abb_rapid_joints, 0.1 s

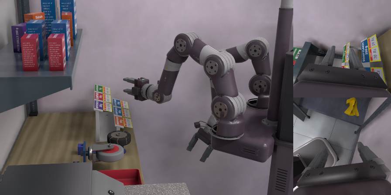R joints -10 13 88 87 145 37 -25, 309 -67 653, 31 41 -86, 91 -39 14, 94. L joints -9 19 37 104 -1 -70 90, 606 98 992, 98 -17 -1, -1 0 -100, 44. Torso joints 605. Base. Camera -482 1559 1542, 53 -79 -32, -83 -56 1
T_ROB_R: MoveAbsJ [-9.9,13.2,87.7,87.1,144.7,36.9,-25.4], vmax, fine, tool0;
T_ROB_R: g_MoveTo 94.0;
T_ROB_L: MoveAbsJ [-9.2,19.4,36.6,104.0,-0.9,-69.6,90.3], vmax, fine, tool0;
T_ROB_L: g_MoveTo 44.1;
Set_torso [605.1];
Set_base [0.0,0.0,0.0];

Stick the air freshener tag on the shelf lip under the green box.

T_ROB_R: MoveAbsJ [-9.9,13.1,87.8,87.2,144.7,37.0,-25.5], vmax, fine, tool0;
T_ROB_L: MoveAbsJ [-7.4,26.0,36.0,97.6,-2.2,-69.2,90.7], vmax, fine, tool0;
Set_base [0.1,0.2,0.0];
